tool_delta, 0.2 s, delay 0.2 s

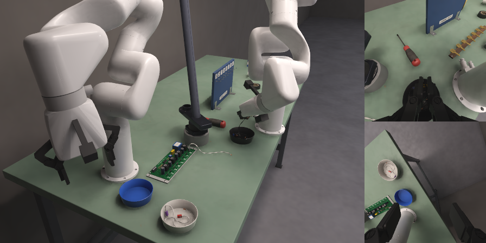R -202 367 486, 13 99 -3, -85 9 -52, 89. L 244 486 987, -29 64 71, 93 0 37, 7. Camera 594, 0 47 89, 100 0 0

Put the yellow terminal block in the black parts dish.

L461504525500499500493
